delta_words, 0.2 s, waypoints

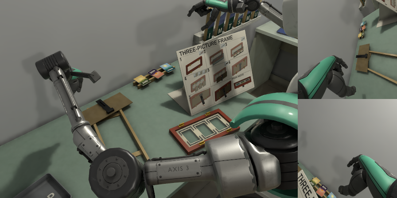R 203 417 1006, -57 81 12, -71 -56 43, 44, tips 15 6 124, 15 87 126, 6 43 74, -10 40 66, -21 39 59. L -244 525 637, -17 99 4, -11 3 -99, 41, tips 15 -8 124, 15 -85 125, 7 -44 74, -10 -40 66, -21 -39 60. Base. Camera 743, 0 64 76, 100 0 0

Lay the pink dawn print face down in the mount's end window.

R right 1 down 1 near 1 close 1t500500500i500500500m500500499r500499499l500500500 L near 1 tipaway 0i500500500m500500500r500500500l500500500 B497498439
